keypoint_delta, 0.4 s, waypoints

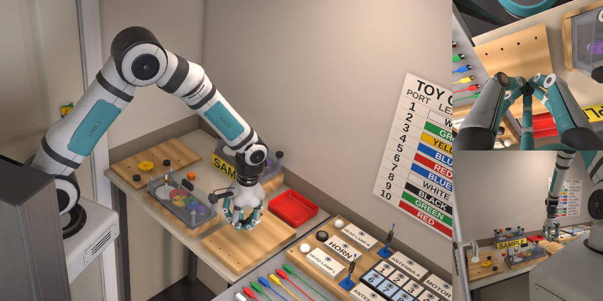R 117 1050 1148, -1 100 0, 46 1 89, 19, tips 0 -18 146, 16 -5 146, 10 14 146, -10 14 146, -16 -6 146. Base. Camera 1928, 4 58 82, 100 -7 0

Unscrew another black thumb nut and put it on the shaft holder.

R515538497498501520502501478t500509496i486505492m494490494r508487492l515506491
